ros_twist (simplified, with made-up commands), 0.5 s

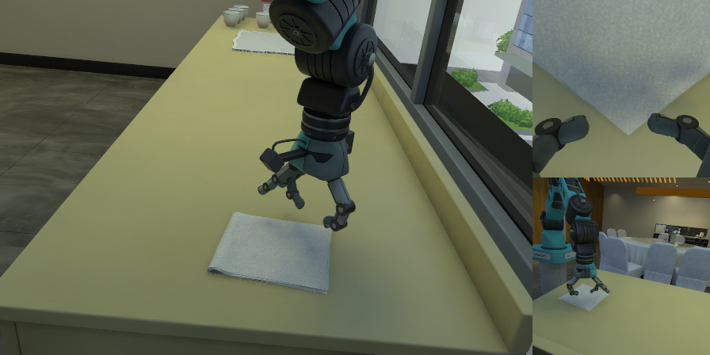R 479 -337 43, 3 0 -100, 74 68 2, 41, tips 0 -31 109, 19 84 111, 0 25 109, -19 84 111. Camera -99 -272 385, 89 0 -45, 4 -100 8

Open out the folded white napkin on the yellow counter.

twist: {linear: {x: 0.045, y: -0.030, z: -0.011}, angular: {x: 0.01, y: -0.02, z: -0.69}}
gripper: {position: 0.038}
thumb: {thumb_x: 0.000, thumb_y: 0.003, thumb_z: -0.001}
index: {index_x: 0.000, index_y: 0.002, index_z: -0.001}
middle: {middle_x: 0.000, middle_y: 0.000, middle_z: 0.000}
ring: {ring_x: 0.000, ring_y: 0.002, ring_z: -0.001}
